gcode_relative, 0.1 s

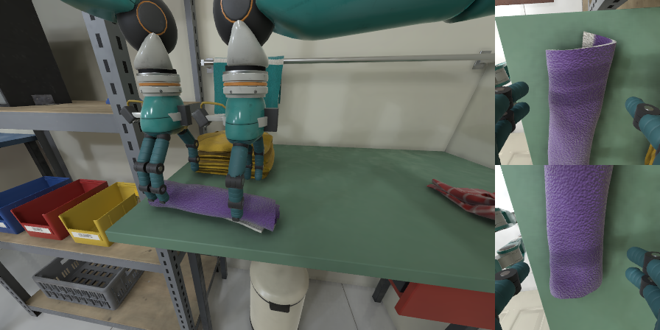R 449 1 919, 0 -1 -100, 97 -23 1, 100, tips 0 -59 146, 12 58 146, -12 58 146. L 489 133 919, 0 -1 -100, 97 -25 0, 99, tips 0 59 146, 12 -57 147, -12 -58 147. Base. Head 0 24. Camera 200 0 1073, 91 0 -41, 0 -100 0

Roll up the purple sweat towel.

T1 G91 G1 X0.4 Y-0.3 Z-9.0 A0.2 B0.7 C0.0 S99.4
T2 G91 G1 X-0.2 Y-0.9 Z-8.8 A-0.2 B0.2 C0.0 S99.8
